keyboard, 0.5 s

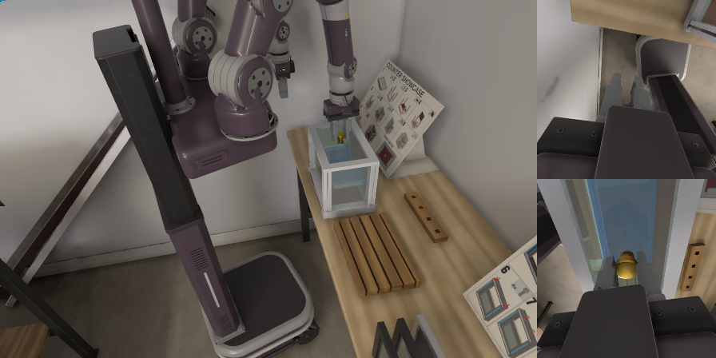R 158 586 887, 0 100 0, 98 0 20, 28. L -9 550 1151, 0 100 0, 11 0 -99, 16. Base. Camera 813, -7 64 77, 99 12 0

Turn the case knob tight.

R> e59 x28
